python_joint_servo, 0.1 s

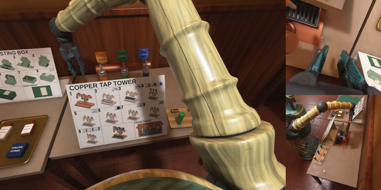R joints 128 2 38 75 -33 -65 53, 851 53 905, -1 0 -100, 22 97 0, 37. Torso joints 468. Base. Camera 126 -33 1321, 66 -29 -69, -40 -92 0
arm.servo_j([2.236, 0.037, 0.658, 1.309, -0.582, -1.135, 0.921])
arm.gripper.move(0.037)
torso.move(0.468)
base.move(0.000, 0.000, 0.000)

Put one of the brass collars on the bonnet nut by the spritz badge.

arm.servo_j([2.156, 0.012, 0.679, 1.236, -0.626, -1.125, 0.778])
